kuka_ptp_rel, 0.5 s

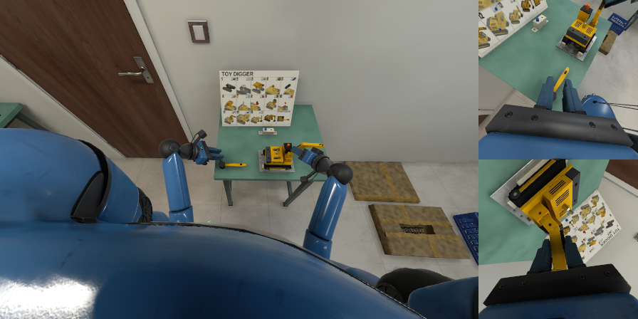R joints 5 -2 120 37 -75 3, 544 -129 147, 65 52 -55, -17 81 56, 28. L joints 27 -8 128 49 -101 122, 437 210 136, 48 -59 -65, -77 -63 1, 22. Torso joints 632. Base. Camera 94 18 761, 48 13 -87, 27 -96 0

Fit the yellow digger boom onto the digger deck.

R: PTP_REL {A1 -0.45, A2 -2.45, A3 0.85, A4 0.12, A5 3.76, A6 -2.80}
R: GRIP(18.3)
L: PTP_REL {A1 0.08, A2 -0.06, A3 0.08, A4 0.05, A5 -0.04, A6 -0.04}
